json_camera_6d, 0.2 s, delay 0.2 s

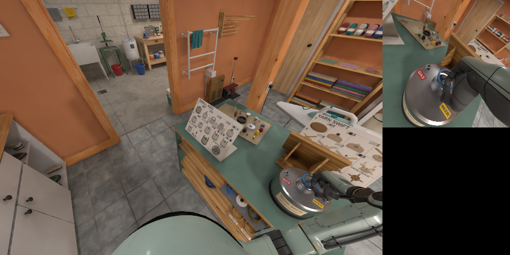R 569 284 610, -5 66 75, 39 -68 63, 0, tips 22 45 129, 25 64 131, 8 54 78, -14 51 69. Base. Head -12 44. Camera 819, 0 -72 -69
{"arm": {"position": [0.569, 0.284, 0.610], "rotation": [-0.921, -0.323, 0.218, 0.386, -0.677, 0.627], "gripper": 0.000, "thumb": [0.022, 0.045, 0.129], "index": [0.025, 0.064, 0.131], "middle": [0.008, 0.054, 0.078], "ring": [-0.014, 0.051, 0.069]}, "base": [0.000, 0.000, 0.000], "head": [-0.201, 0.768]}

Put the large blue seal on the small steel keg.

{"arm": {"position": [0.570, 0.291, 0.616], "rotation": [-0.922, -0.317, 0.224, 0.385, -0.679, 0.625], "gripper": 0.000, "thumb": [0.022, 0.048, 0.127], "index": [0.025, 0.061, 0.129], "middle": [0.008, 0.054, 0.078], "ring": [-0.013, 0.051, 0.069]}, "base": [0.000, 0.000, 0.000], "head": [-0.201, 0.768]}
